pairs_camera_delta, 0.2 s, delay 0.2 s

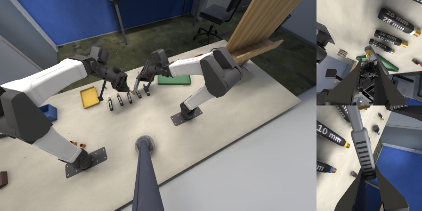R -121 -165 679, -78 -6 62, -57 -35 -74, 21. L -178 -90 620, 68 18 71, -46 -65 61, 28. Camera 626, 0 -47 -88

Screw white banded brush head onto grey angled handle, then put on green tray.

R: position x=-1 y=-2 z=+0 rotation rx=+0.6 ry=-0.1 rz=+0.3 grip=-5 | L: position x=+0 y=-5 z=+1 rotation rx=+23.0 ry=+12.7 rz=+31.2 grip=-1
